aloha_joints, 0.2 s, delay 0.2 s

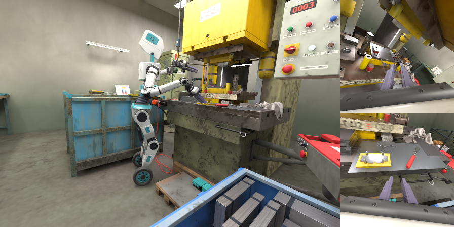R joints -23 43 43 113 -111 64 -22, 448 -511 809, 77 10 -63, 14 -99 2, 30. L joints 105 13 -80 108 34 -82 -53, 564 -78 1130, 92 -29 -26, -2 -70 71, 20. Torso joints 374. Base. Camera -150 -1609 890, 27 95 -16, 96 -26 4
[1.825, 0.233, -1.404, 1.888, 0.598, -1.433, -0.918, 0.16, -0.404, 0.743, 0.750, 1.970, -1.941, 1.124, -0.379, 0.24, 0.374, 0.000, 0.000, 0.000]

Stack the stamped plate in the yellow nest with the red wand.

[1.630, 0.178, -1.489, 1.852, 0.255, -1.446, -0.579, 0.21, -0.250, 0.667, 0.660, 1.928, -2.084, 0.904, -0.319, 0.31, 0.374, 0.000, 0.000, 0.000]
